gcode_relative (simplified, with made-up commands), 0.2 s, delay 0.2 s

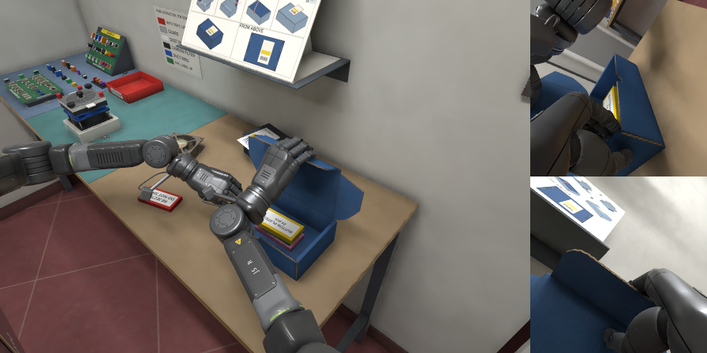R 644 -51 209, 95 -1 -32, 32 0 95, 20, tips 15 31 124, 20 65 125, 4 65 125, -13 65 122, -28 68 109. L 532 64 53, 38 -23 -89, -3 97 -26, 6, tips 15 -35 124, 21 -54 125, 4 -57 125, -12 -60 122, -27 -52 109. Base. Camera 167 -395 643, 56 52 -64, 66 -75 -3

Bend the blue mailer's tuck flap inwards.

T1 G91 G1 X-2.0 Y0.9 Z-5.0 A-0.1 B2.1 C0.1 S33.2
T1 M100 (thumb) 0.0 -1.7 0.5
T1 M100 (index) 0.6 1.8 0.5
T1 M100 (middle) 0.0 2.7 0.3
T1 M100 (ring) 0.3 2.1 0.3
T1 M100 (little) 0.1 1.2 0.1
T2 G91 G1 X0.0 Y0.0 Z0.0 A0.0 B0.0 C0.0 S0.0
